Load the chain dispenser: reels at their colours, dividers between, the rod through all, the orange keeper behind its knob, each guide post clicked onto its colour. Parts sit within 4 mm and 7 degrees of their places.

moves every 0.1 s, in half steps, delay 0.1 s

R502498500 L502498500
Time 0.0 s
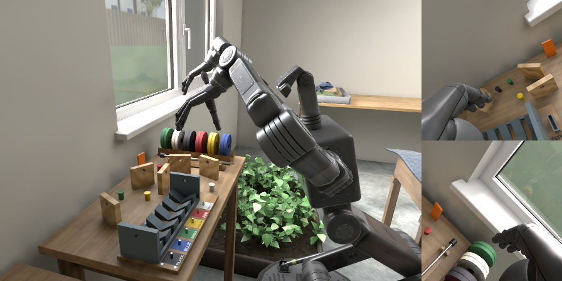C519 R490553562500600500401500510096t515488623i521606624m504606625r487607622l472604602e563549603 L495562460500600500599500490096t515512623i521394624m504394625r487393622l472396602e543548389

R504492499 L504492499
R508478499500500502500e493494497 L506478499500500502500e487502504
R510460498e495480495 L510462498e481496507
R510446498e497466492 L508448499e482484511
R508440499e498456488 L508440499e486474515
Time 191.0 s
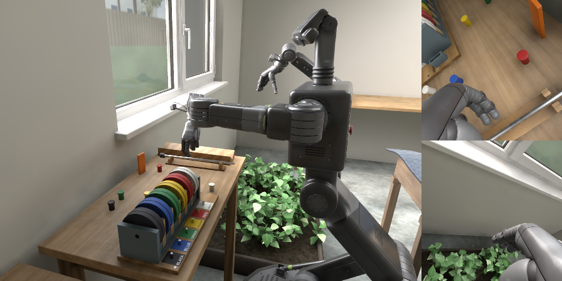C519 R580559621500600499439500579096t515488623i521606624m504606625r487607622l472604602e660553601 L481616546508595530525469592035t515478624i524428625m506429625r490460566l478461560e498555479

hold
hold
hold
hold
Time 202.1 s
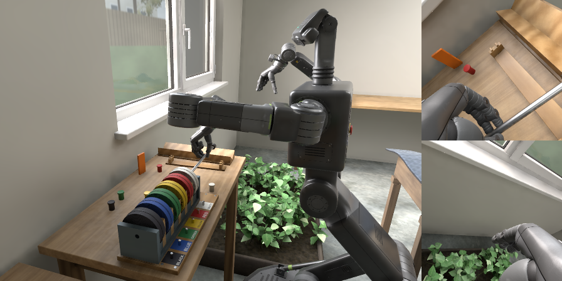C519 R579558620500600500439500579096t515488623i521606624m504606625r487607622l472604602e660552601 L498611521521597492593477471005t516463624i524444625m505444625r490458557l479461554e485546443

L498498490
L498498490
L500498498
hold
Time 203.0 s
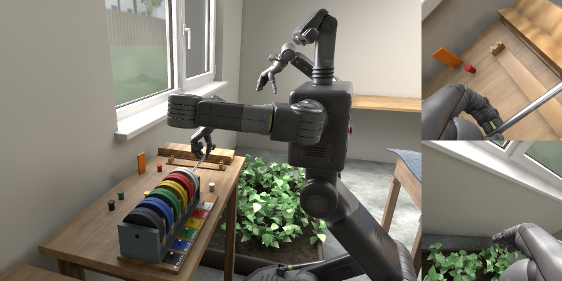C519 R579558620500600500438500579096t515488623i521606624m504606625r487607622l472604602e660552601 L498611521521597492593477471005t516463624i524444625m505444625r490458557l479461554e485546443

L502498506
L504498508
L504496508
hold
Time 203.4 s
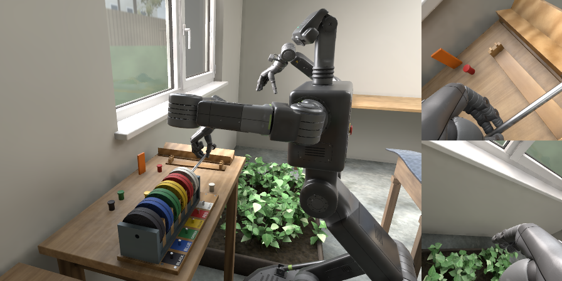C519 R579558620500600500439500579096t515488623i521606624m504606625r487607622l472604602e660552601 L499612522521597492593477471005t516463624i524444625m505444625r490458557l479461554e485546444

L500496502
hold
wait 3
L500496496502502500500
L500496494
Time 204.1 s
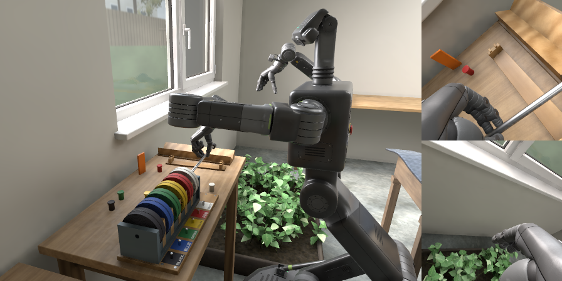C519 R579558620500600500439500579096t515488623i521606624m504606625r487607622l472604602e660552601 L499611523521597492593477471005t516463624i524444625m505444625r490458557l479461554e485546445

L498496494504504500500
L498498494
L498498492504502498500
L500496490
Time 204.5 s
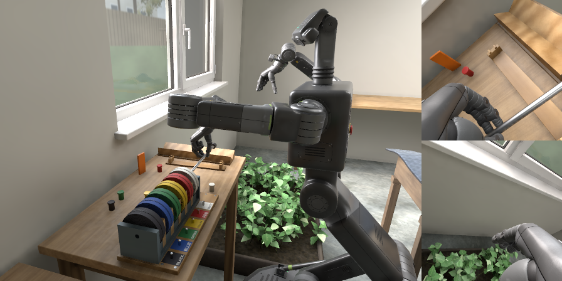C519 R579558620500600500439500579096t515488623i521606624m504606625r487607622l472604602e660552601 L498611522521597493592478468005t516463624i524444625m505444625r490458557l479461554e485546443

L498496490
L498496490
L498498490
L498498490
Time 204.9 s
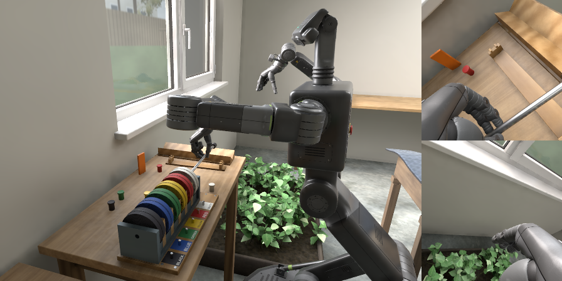C519 R579558620500600500439500579096t515488623i521606624m504606625r487607622l472604602e660552601 L498611521522597494592477468005t516463624i524444625m505444625r490458557l479461554e485547441

L498498490
L498496490
L498496490
L498496490
